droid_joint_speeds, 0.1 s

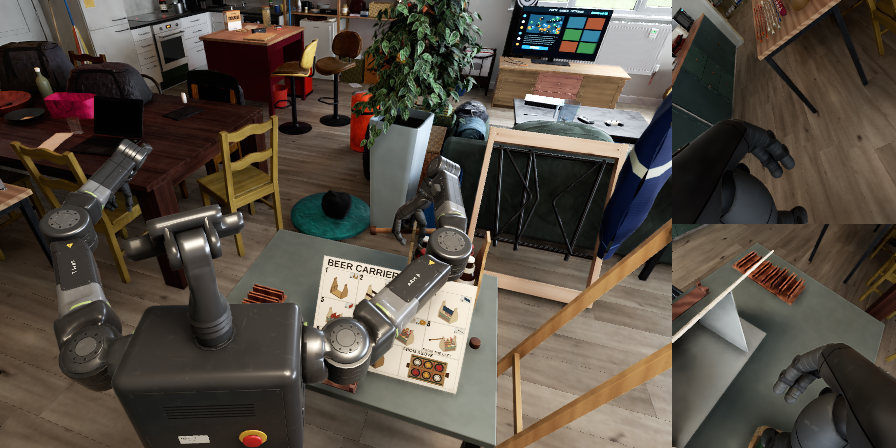R joints 104 51 -92 44 117 -109 -71, 479 -453 272, -30 -15 -94, 22 95 -22, 33, tips 15 23 125, 24 71 125, 6 70 125, -10 40 66, -21 39 59. L joints 108 33 -101 44 63 -96 84, 629 448 304, 0 1 -100, -20 -98 -1, 37, tips 15 -21 125, 24 -73 125, 6 -72 125, -10 -40 66, -21 -39 59. Torso joints 315. Base. Camera -433 -181 993, 81 -4 -59, -4 -100 1

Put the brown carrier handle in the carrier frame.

[0.02, 0.16, 0.06, 0.07, -0.06, 0.29, 0.54, 0.66, 0.000, 0.000, 0.000, 0.000, 0.000, 0.000, 0.000, 0.000, 0.000, 0.000, 0.000, 0.000, 0.000, 0.000, 0.000, 0.00, 0.00, 0.00, -0.01, 0.00, 0.00, 0.00, 0.61, 0.000, 0.000, 0.000, 0.000, 0.000, 0.000, 0.000, 0.000, 0.000, 0.000, 0.000, 0.000, 0.000, 0.000, 0.000, 0.000, 0.000, 0.000, 0.00]
